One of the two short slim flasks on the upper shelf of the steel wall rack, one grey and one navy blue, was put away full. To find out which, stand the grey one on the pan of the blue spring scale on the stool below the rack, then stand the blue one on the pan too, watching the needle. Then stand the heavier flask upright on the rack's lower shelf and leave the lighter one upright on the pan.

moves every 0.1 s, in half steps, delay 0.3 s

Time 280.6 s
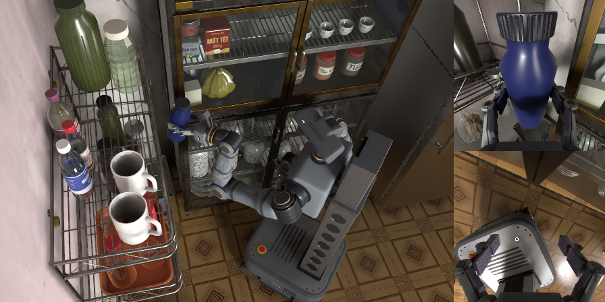C554 R598982539500600500584500555106e664905495 L473797496416511552553504585069e517873470

L501376443504472529500
L482392437500470532500
L462410432497466534500
L442438428494466533500
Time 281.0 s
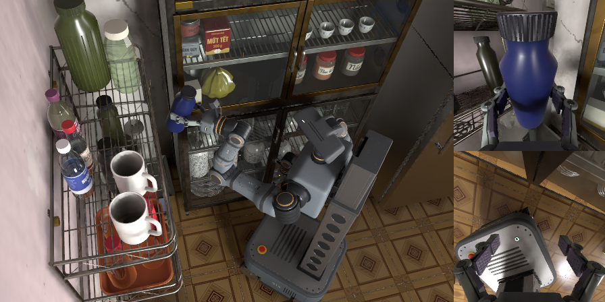C554 R598982539500600500584500555106e664905495 L476776489409500542542508590069e516857477

L428466426495466531500
L423496432493468525500
L424518441494470516500
L430536449495474506500
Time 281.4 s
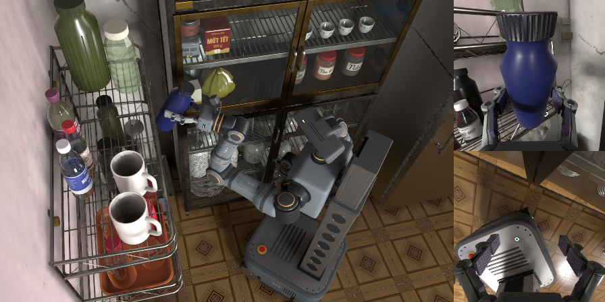C554 R598982539500600500584500555106e664905495 L470763479405485526524515596069e513851474

L436548457496476498500
L441554461498480490500
L443556464502480482500
L445546468506482474500
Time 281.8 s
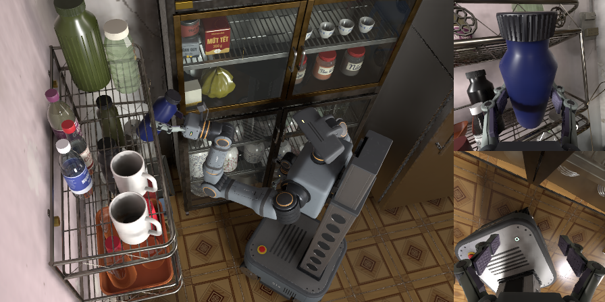C554 R598982539500600500584500555106e664905495 L458766470403477512507519598069e508858464

L449534472510482466500
L456518479514482461500
L466506487517484458500
L479500495519486457500
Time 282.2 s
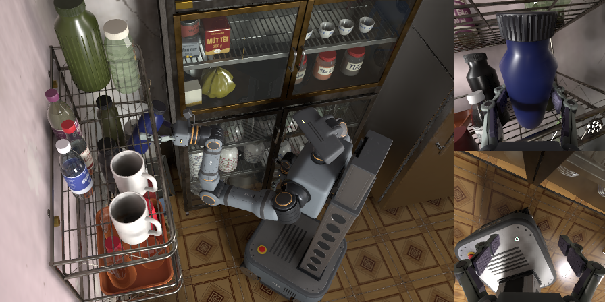C554 R598981539500600500584500555106e664905495 L448775464401487502499518598069e506863458

L487500499522488458500
L494506502522490462500
L498514501521492468500
L501528502515494477500
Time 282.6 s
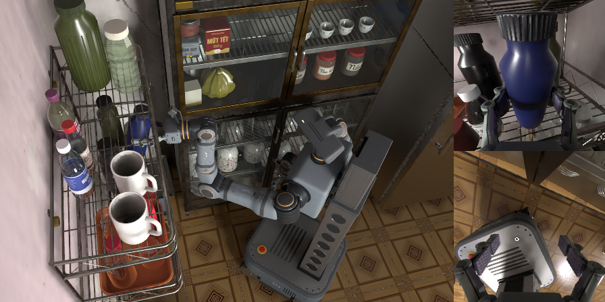C554 R598982539500600500584500555106e664905495 L442777462401510493494510599069e505853460

L501536502510496486500
L503534500504498492500
L503524500
hold
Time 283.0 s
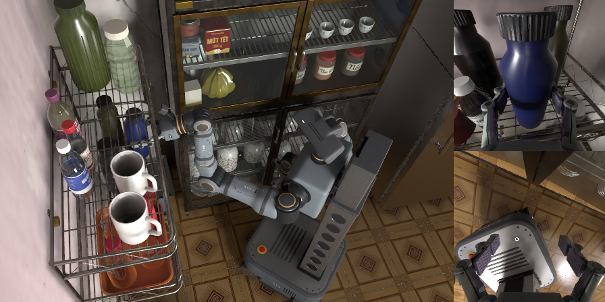C554 R598982539500600500584500555106e664905495 L441781462404528491490501600069e506844462

hold
hold
hold
L503502500500500500525
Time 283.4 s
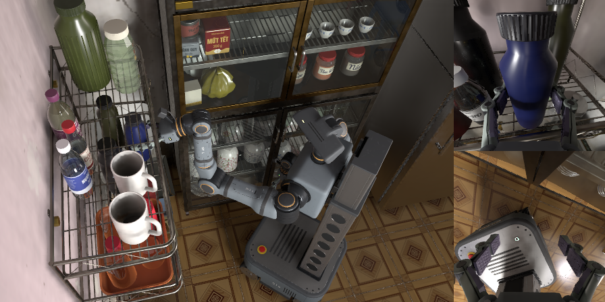C554 R598981539500600500584500555106e664905495 L440785462405530490490500599069e505847461

hold
hold
hold
hold
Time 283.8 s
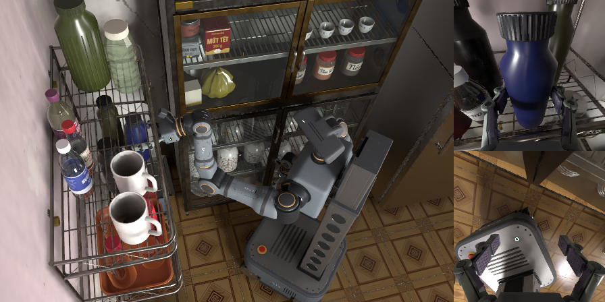C554 R598982539500600500584500555106e664905495 L440785462405530490490500599070e505847461

hold
L506498501
L526494502
L551490506
L580484512501500504500
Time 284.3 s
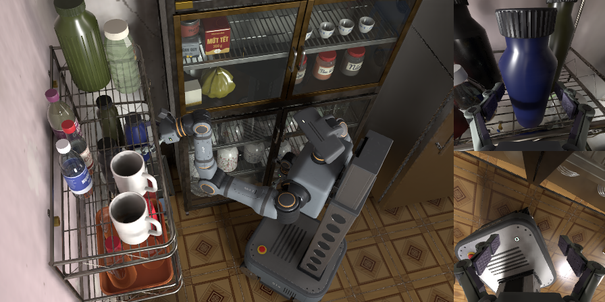C554 R598982539500600500584500555106e664905495 L441785462405530490490500599094e505848461

L600480517500502510500
L617478523498504518500
L623480526497508524500
L623486526498510528500
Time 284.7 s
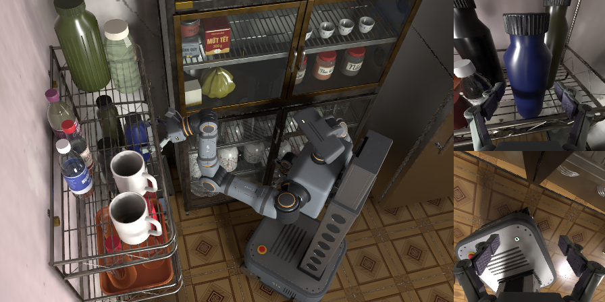C554 R598982539500600500584500555106e664905495 L448784463405529490490500599094e507847464

L611490522497510527500
L580496512499506520500
hold
hold
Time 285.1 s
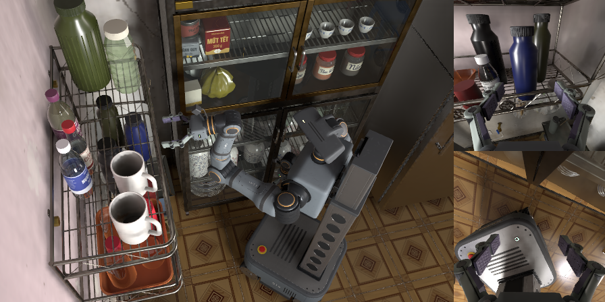C554 R598982539500600500584500555106e664905495 L466781467402517495495500600094e514851476

hold
hold
hold
hold
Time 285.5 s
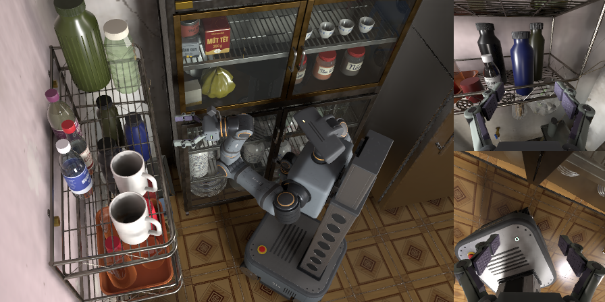C554 R598982539500600500584500555106e664906495 L473781468401510497497500600094e522854485

hold
hold
L503498498
hold
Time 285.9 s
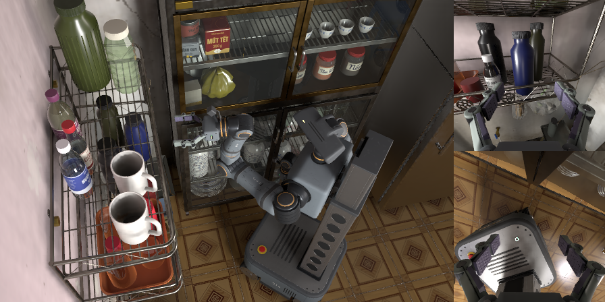C554 R598982539500600500584500555106e664906495 L473781468401510496496500600094e523854485

hold
hold
hold
hold
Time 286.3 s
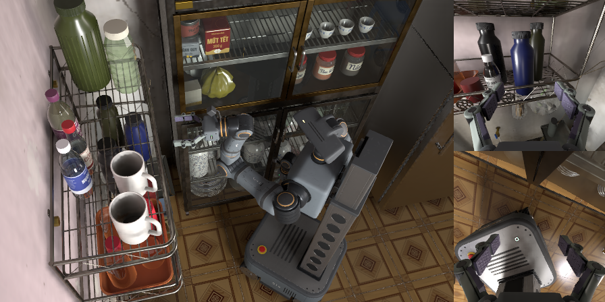C554 R598982539500600500584500555106e664905495 L473781468401510496496500600094e523854485

done
